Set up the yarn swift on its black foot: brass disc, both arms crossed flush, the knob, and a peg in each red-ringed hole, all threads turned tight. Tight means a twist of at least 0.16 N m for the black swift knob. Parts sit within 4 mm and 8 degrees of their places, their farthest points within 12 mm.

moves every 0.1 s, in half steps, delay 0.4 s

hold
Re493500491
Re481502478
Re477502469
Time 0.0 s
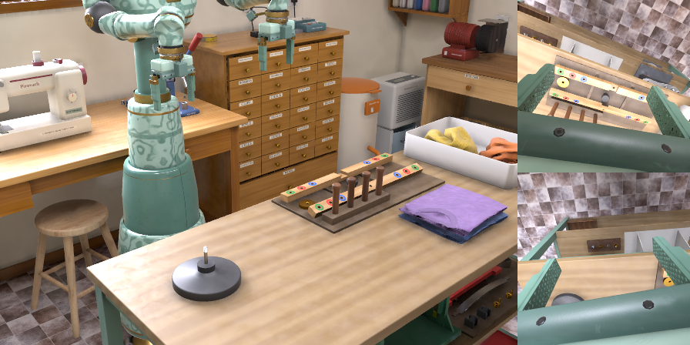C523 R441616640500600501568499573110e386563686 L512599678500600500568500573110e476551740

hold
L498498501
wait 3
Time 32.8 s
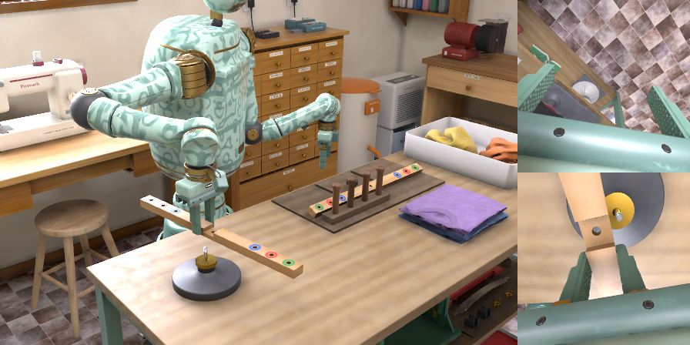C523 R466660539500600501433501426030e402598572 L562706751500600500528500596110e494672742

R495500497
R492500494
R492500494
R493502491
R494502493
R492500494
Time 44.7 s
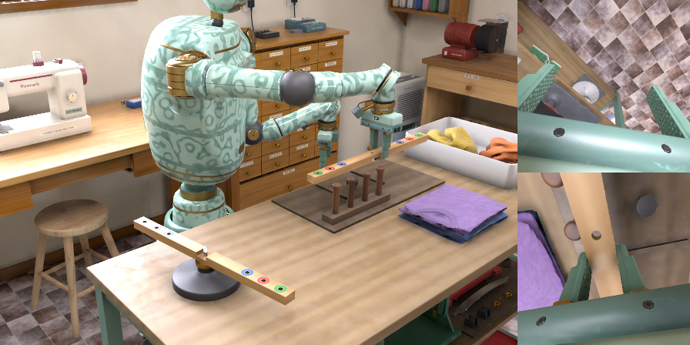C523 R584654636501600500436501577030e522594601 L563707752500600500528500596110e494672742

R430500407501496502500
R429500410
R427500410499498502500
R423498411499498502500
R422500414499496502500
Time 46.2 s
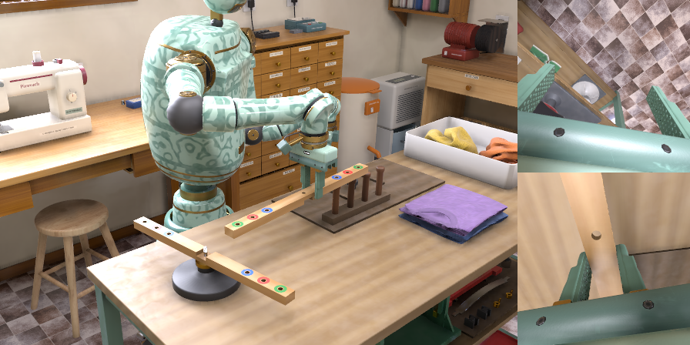C523 R528654569501600501430500572030e459595556 L563706751500600500528500596110e494672742

R408500432498498501500
R407502435498498501500
R407504437499498502500e427504522
R408508441501498502500e434506525
R412514444500498500500e442508524
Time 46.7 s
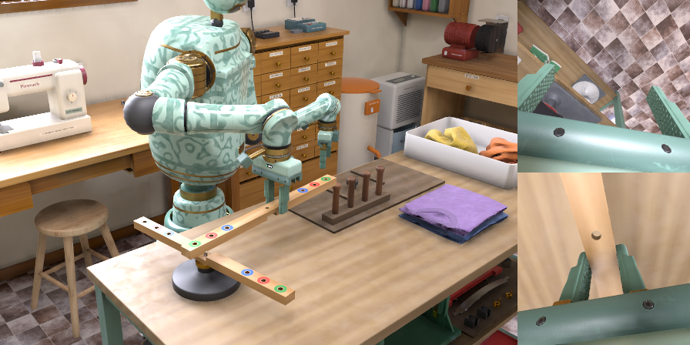C523 R505654550501600501428500570030e435595557 L563706751500600500528500596110e494672742

R425518455498498501500e456506521
R448520471
R473518485
R490512494
R498504499
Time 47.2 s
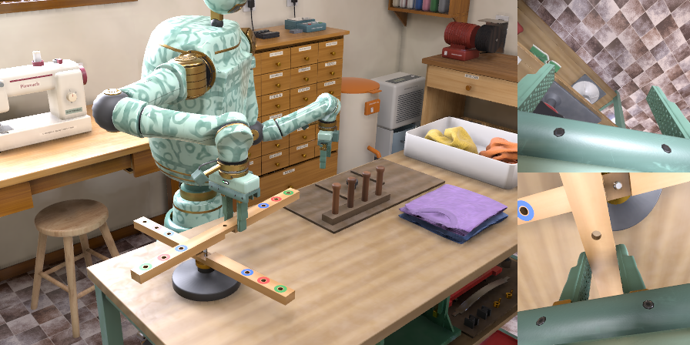C523 R482656534501600501426500568030e416596563 L563706751500600500528500596110e494672741

hold
hold
hold
R499498502
R495500505
R492500508501498502500
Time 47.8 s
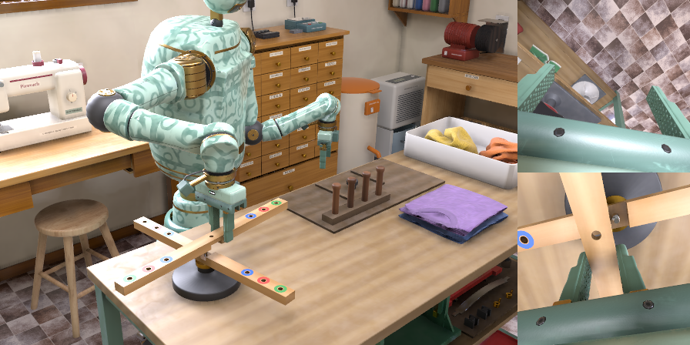C523 R477660531501600499426501568030e412597565 L563706751500600500528500596110e494672742

R490500509
R491500507
R491502507
R491502507
R492502508
R494502508
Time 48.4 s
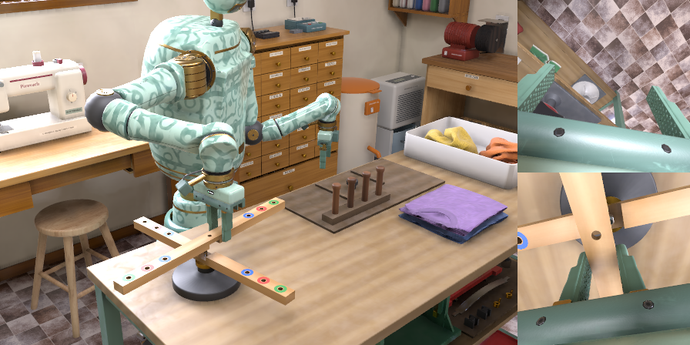C523 R475660533500600500426500567030e411596566 L563706751500600500528500596110e494672742

R494504508
R493504506
R495506505
R497506503
R499508502
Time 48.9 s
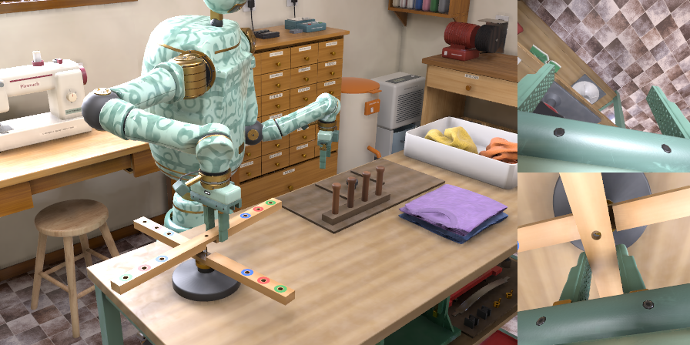C523 R474661534500600500426500567030e409596567 L563706751500600500528500596110e494672742

R498510501
R500510500500498500500
R500510500
R500510500498500501500
R500510500496502499500
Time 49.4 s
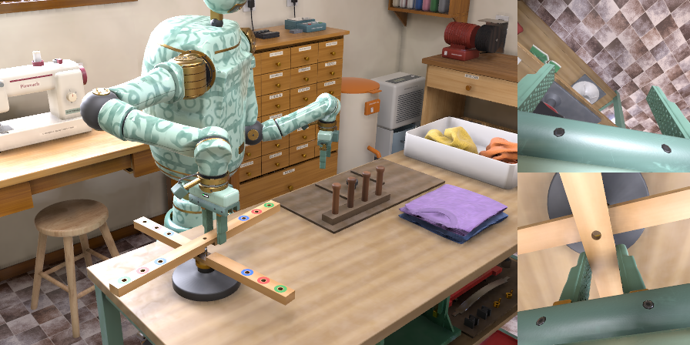C523 R473664535500600500426500567030e409597567 L563706751500600500528500596110e494672742

R500508500496500499500
R501508502496500499500
R502510501496500499500
R502510501496500499500
R502508501
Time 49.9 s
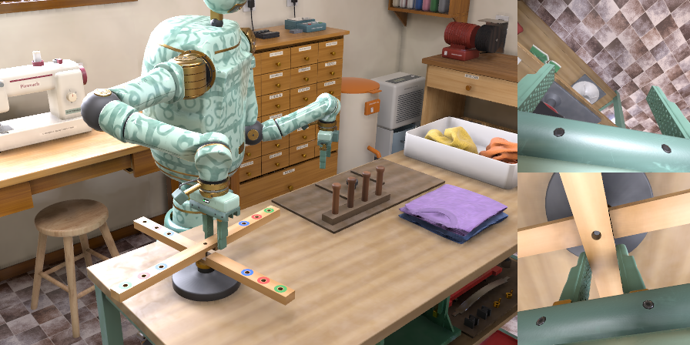C523 R473667535500600498426501567030e409597567 L563706751500600500528500596110e494672742

R501506502
R499504502
R497506503
R494506502
R492508502
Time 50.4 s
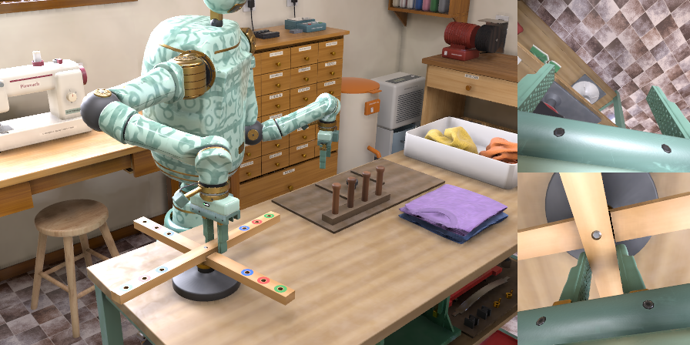C523 R473669535500600495425503566030e409597567 L563706751500600500528500596110e494672742

R494510502504500501500
R498510501506500500500
R501508502507502502500e507510496
R502506501e507508496
R502502501502500501500
hold
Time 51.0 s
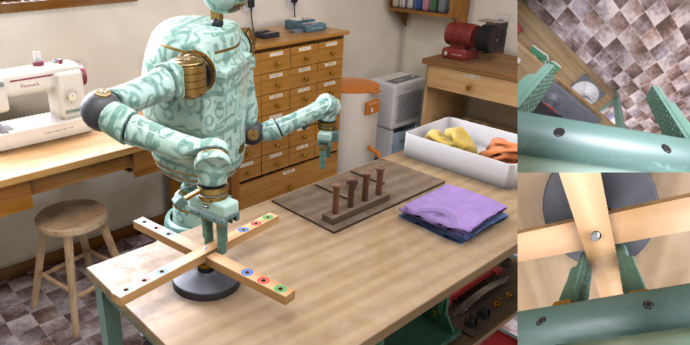C523 R473671535501600496425503566030e409597567 L563707751500600500528500596110e494672742

hold
R500498500
hold
hold
hold
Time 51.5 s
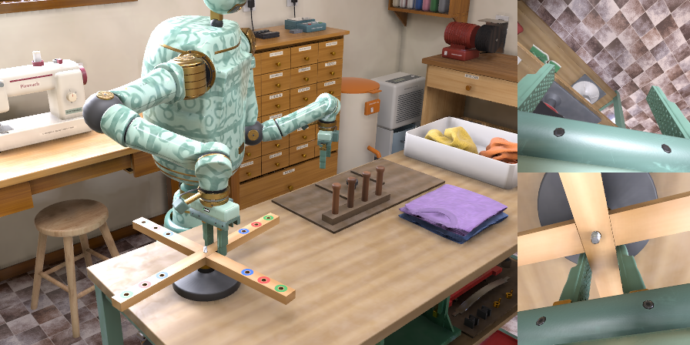C523 R473672535500600500425500567030e410598566 L563706751500600500528500596110e494672741

hold
R500500500500500500524
R501502502
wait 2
R500490500
R500476500
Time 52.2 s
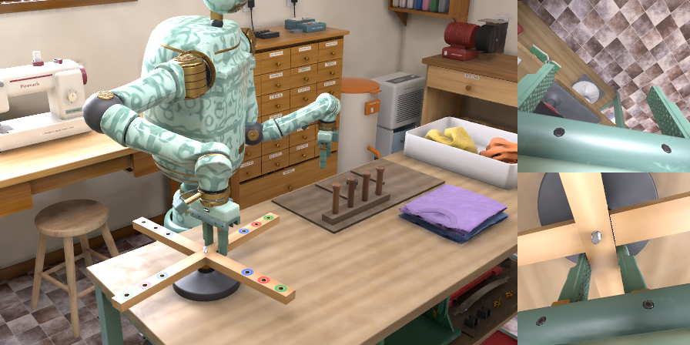C523 R473672535500600500425500566048e410598566 L563706751500600500528500596110e494672741

R504460507500498500500
R513448517500494500500
R532448539500490500500
R553458564500484500500e520498488
R569472582500482500500e534500480
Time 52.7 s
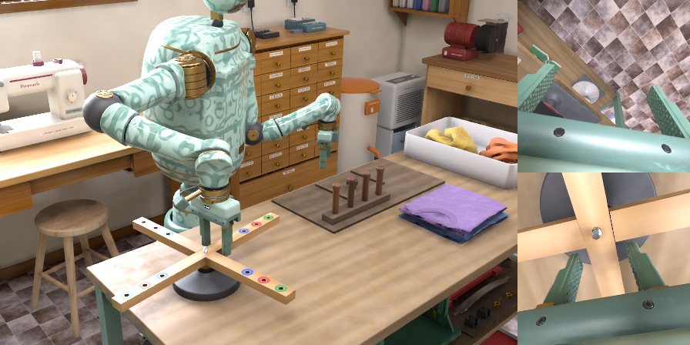C523 R473669535500600500425500566054e410598567 L563706751500600500528500596110e494672741

R575482589500480500500e547498474 Le500500500
R575490591500480500500e561494473
R575496591502482499500e569500470
R577496590502482499500
R576498593502480499500
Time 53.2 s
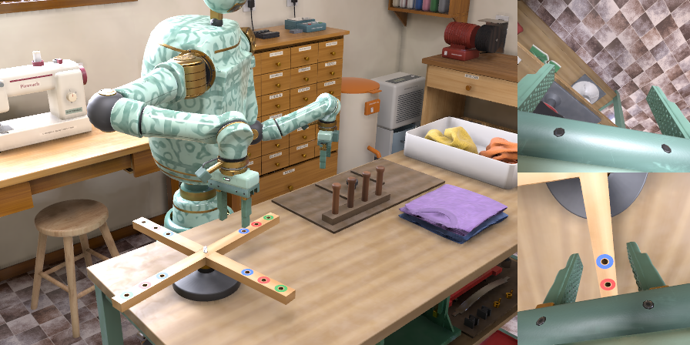C523 R485659550500600500418500557054e413596565 L563706751500600500528500596110e494672742

R576500593500480500500
R577500590499480498500
R575500591501482498500
R575498591502482499500e614498499
R575498591502482499500e619496510
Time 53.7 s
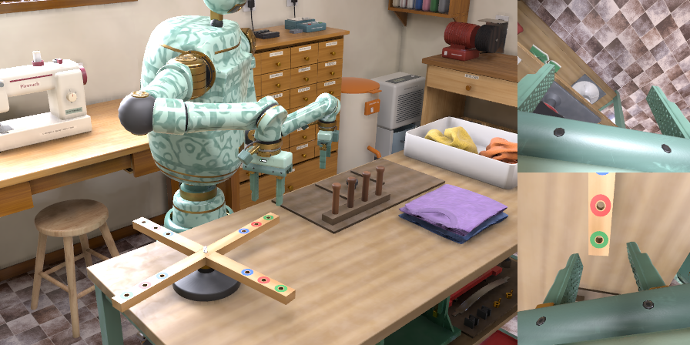C523 R505658573499600500409500542054e432596557 L563706751500600500528500596110e494672741

R577498590500480500500e622494520
R576498593500480500500
R575498591499482498500
R575498591501482498500
R575500591501480498500
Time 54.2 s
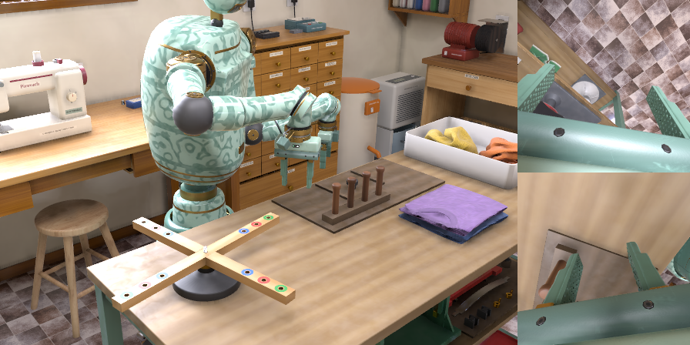C523 R525658597499600500403499526054e462596556 L563706751500600500528500596110e494672742

R575500589502480499500
R577502590502480499500
R577508590501482498500
R575516589499482498500
R571528584499482498500
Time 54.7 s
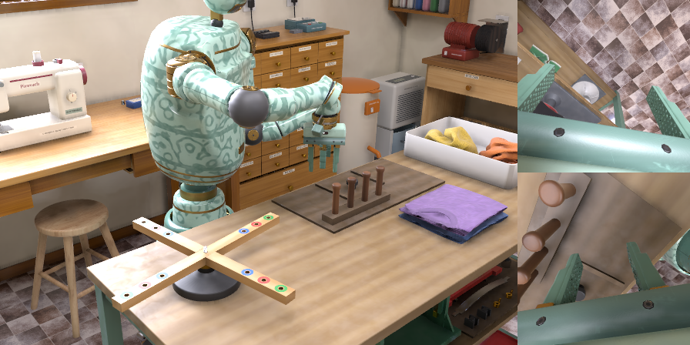C523 R544658621500600500400500508054e492596567 L563706751500600500528500596110e494672741

R565544575501480498500
R549552557501484498500
R530550531501488498500
R511536509
R502518499
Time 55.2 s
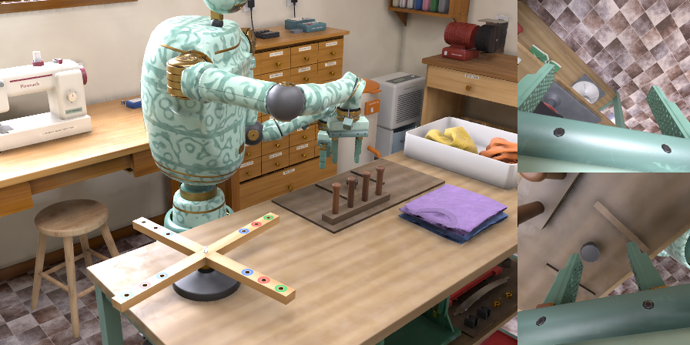C523 R563662644499600500400499492054e514599588 L563706752500600500528500596110e494672741

R501504498500500500500
hold
hold
hold
hold
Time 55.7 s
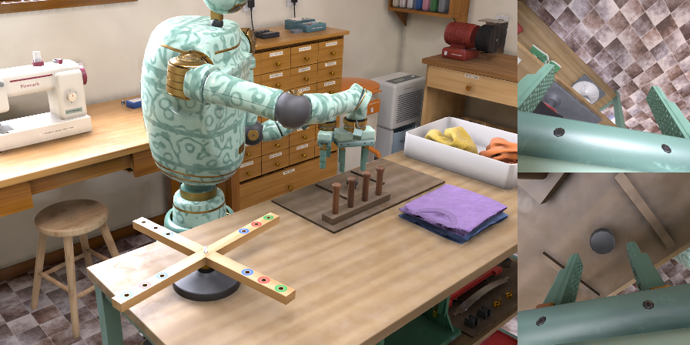C523 R569672650500600500401500485054e519607597 L563706751500600500528500596110e494672741

hold
R498498499
hold
R498500499
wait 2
R498506501500494500500
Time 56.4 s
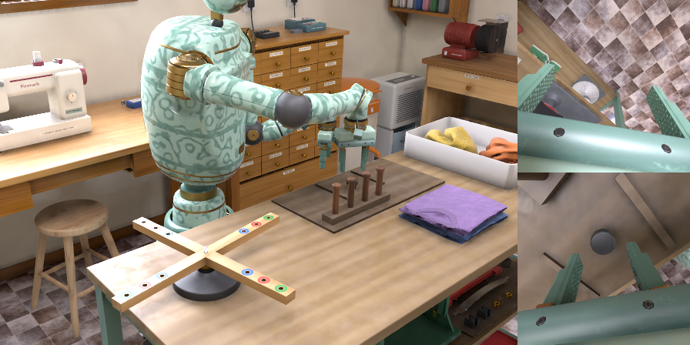C523 R569671650500600500401500485054e519607597 L563706751500600500528500596110e494672741

R500514500499490498500
R500526500499484498500
R500534500500480500500
R500538500500486500500
R500536500
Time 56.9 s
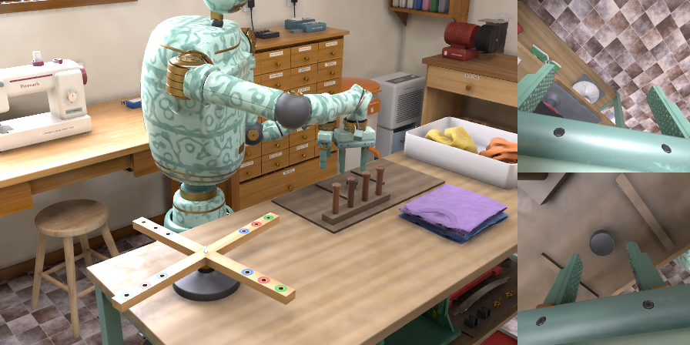C523 R568673650500600500402500482054e519607597 L563706751500600500528500596110e494672741

R498530501
R498524501
hold
R501504502
hold
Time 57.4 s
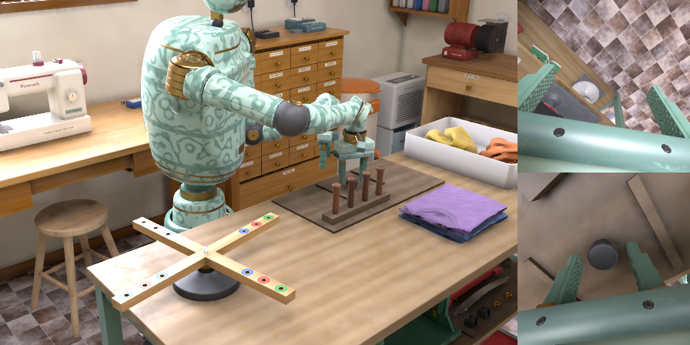C523 R569681649500600500404500472054e518613598 L563706751500600500528500596110e494672741

hold
R498498501500500500460
R498498499500500500460
R499498498500500500460
R500498500500500500490
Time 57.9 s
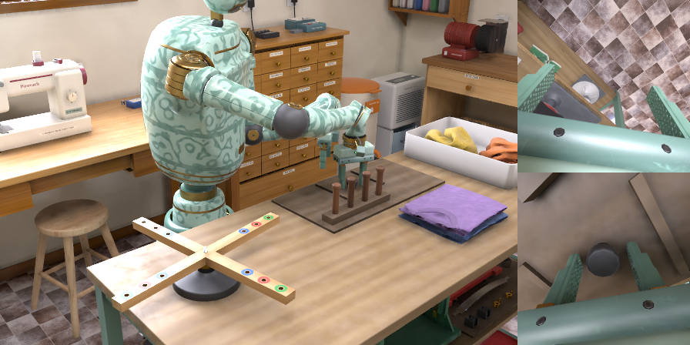C523 R569684650500600500404500472054e518615599 L563706751500600500528500596110e494672741

R499496502500500500490
R498482501500498500490
R497460497500496500500
R491432490500492500500
R482410480500486500500
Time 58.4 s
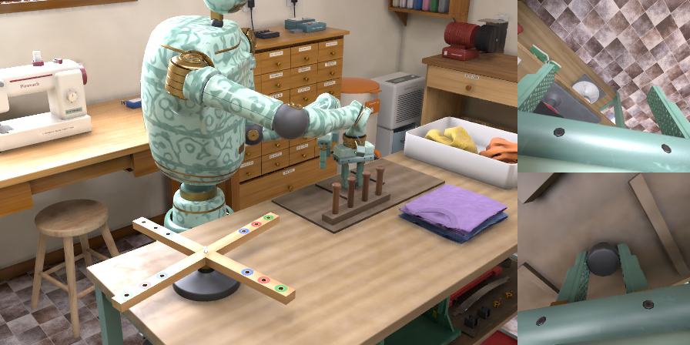C523 R569684650500600500404500472034e518615599 L563706751500600500528500596110e494672741

R467408464500484500500
R450418448499482502500
R437436432499482502500
R430452422501482502500
R424470415501482502500
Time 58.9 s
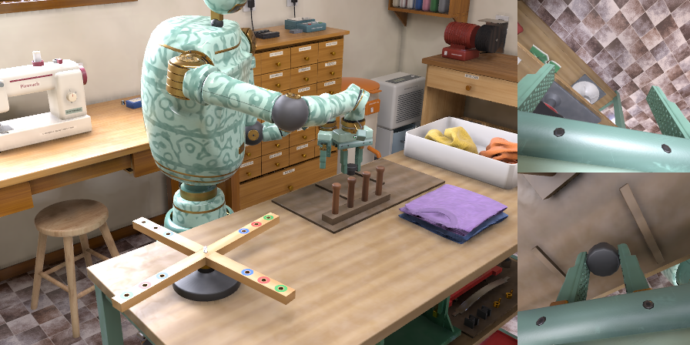C523 R566669647501600500406501465034e517608594 L563707751500600500528500596110e494672741

R419482413499482502500
R419492413499482502500
R419498413499482502500
R419500413499482502500
R419502411499482502500
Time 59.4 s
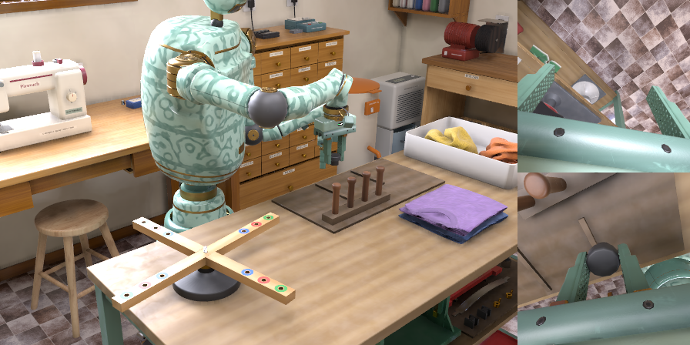C523 R549656628501600500413501451034e503599575 L563707751500600500528500596110e494672741

R421500410501482502500
R419500413501482502500
R419500413499484502500
R419502413498484501500
R419502413498482501500
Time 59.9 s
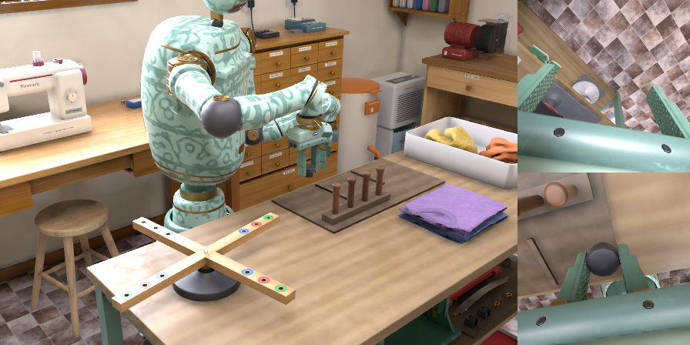C523 R529655606501600500422501437034e476599560 L563706751500600500528500596110e494672741

R419500411501482502500
R421500412501482502500
R421500412498482501500
R421498412498482501500e402486530
R420498414501482502500e414494533
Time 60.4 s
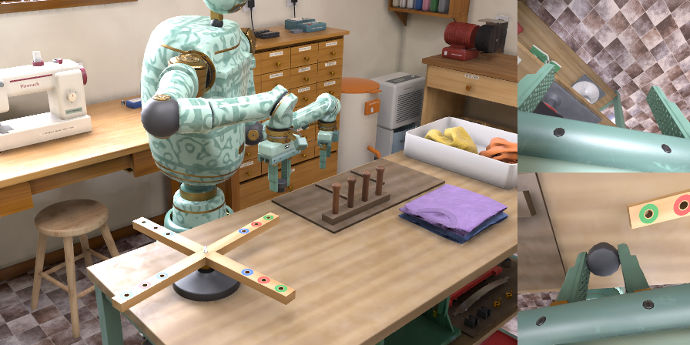C523 R509655583501600500433501426034e444597555 L563706751500600500528500596110e494672741

R422500414501482502500
R422502414498482501500
R422502414498482501500
R422502416498482501500
R425504417500482500500e465506524
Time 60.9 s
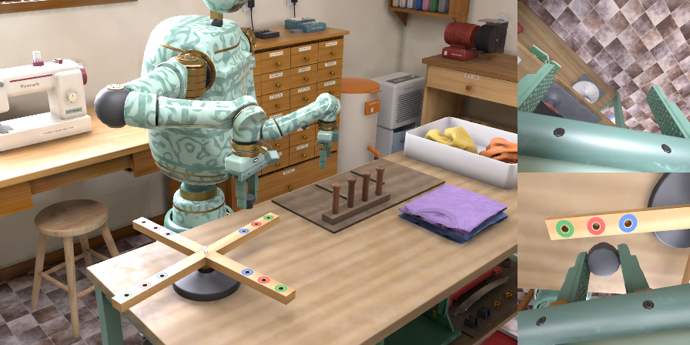C523 R489655560500600501446501416034e418593562 L563706751500600500528500596110e494672742

R430508422500484500500e478512517
R448512440499488502500e486512510
R466512462498492501500
R485506483498496501500
R495502495
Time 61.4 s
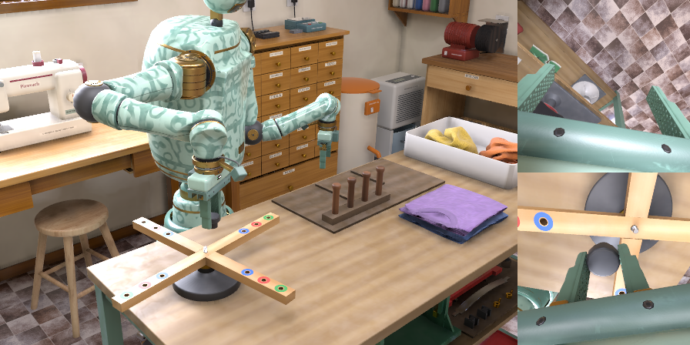C523 R469656538501600501459501409034e405593570 L562707752500600500528500596110e494672742

hold
hold
hold
hold
hold
hold
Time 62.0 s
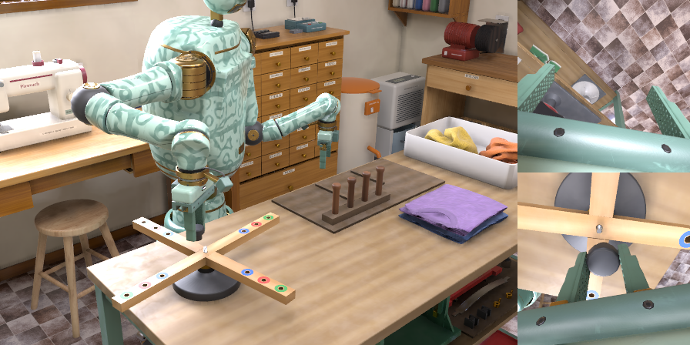C523 R463658531500600500464500407034e403595572 L563706751500600500528500596110e494672741

R501498502
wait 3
R509504495
R520508490502500501500
R524514489
R521516492
R510514497
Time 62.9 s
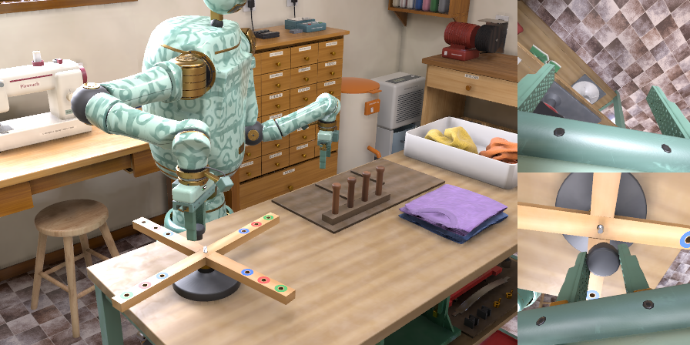C523 R463658531500600500464500407034e403594572 L563706751500600500528500596110e494672741

R502510499
R500508500
R500508500
R500508500
R500508500
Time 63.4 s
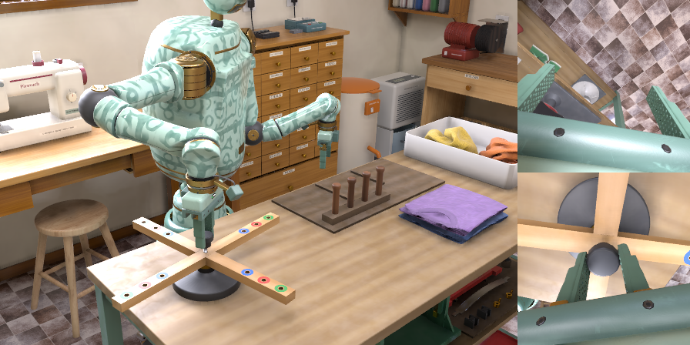C523 R467662529499600501464501407034e408595568 L563706751500600500528500596110e494672741

R500510500
R500506500
R500504500
hold
hold
